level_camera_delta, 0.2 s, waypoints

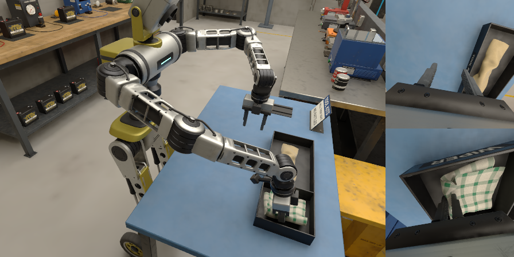R 316 690 468, 21 97 -8, 36 0 93, 10. L 272 577 816, 0 100 0, 93 0 -37, 60. Base. Camera 719, 2 60 80, 100 -4 0

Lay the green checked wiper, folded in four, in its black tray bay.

R500500500500500500514 L500500500 B500500500
